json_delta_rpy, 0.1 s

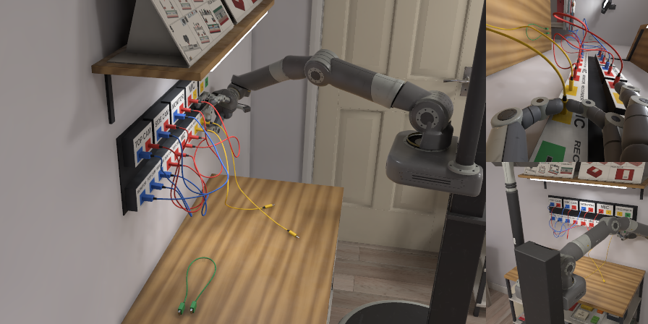R 802 90 1104, 7 98 -20, -5 20 98, 3, tips 0 -18 157, 30 94 176, 0 8 161, -30 66 179. Base. Camera -8 1846 1852, 32 -85 -42, -93 -36 1

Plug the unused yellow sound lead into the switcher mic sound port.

{"arm": {"grip": 0.04, "thumb": {"thumb_x": 0.0, "thumb_y": -1.2, "thumb_z": 0.1}, "middle": {"middle_x": 0.0, "middle_y": 1.0, "middle_z": 0.1}}}
